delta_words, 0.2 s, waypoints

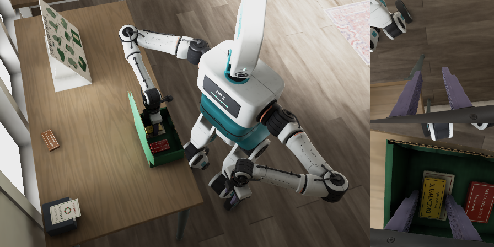R -69 1485 895, 0 100 0, 35 0 -94, 53. L 266 1362 510, 0 100 0, 37 0 -93, 40. Base. Camera 1514, 5 85 53, 100 -6 0

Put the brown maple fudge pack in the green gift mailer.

R up 39 near 1 tipaway 0 L right 0
